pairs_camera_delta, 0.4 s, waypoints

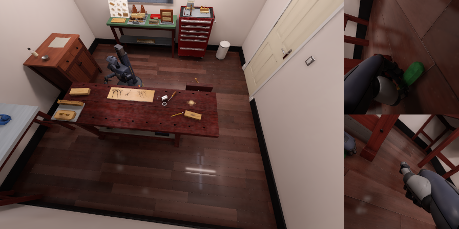R -1338 -527 2451, -6 65 75, -26 72 -64, 0, tips 54 100 78, 23 47 56, 5 45 53, -12 42 47, -29 44 50. L -1141 -116 2502, 1 81 58, 100 0 0, 13, tips 16 -35 123, 21 -64 125, 3 -64 125, -12 -59 122, -28 -61 109. Base. Camera 2207, -1 -45 -90

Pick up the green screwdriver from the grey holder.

R: position x=+0 y=+0 z=+0 rotation rx=+0.1 ry=+0.2 rz=+0.4 index index_x=+0 index_y=+2 index_z=-1 middle middle_x=+0 middle_y=+2 middle_z=-1 ring ring_x=+0 ring_y=+2 ring_z=-1 | L: position x=+0 y=-58 z=-32 rotation rx=+0.0 ry=+0.3 rz=-0.2 grip=-13 thumb thumb_x=+0 thumb_y=-9 thumb_z=-3 index index_x=+0 index_y=+6 index_z=-2 middle middle_x=+1 middle_y=+5 middle_z=-2 ring ring_x=+0 ring_y=-1 ring_z=+0 little little_x=+0 little_y=+0 little_z=+0 | base forward=+0 left=+0 turn_left=+0.0
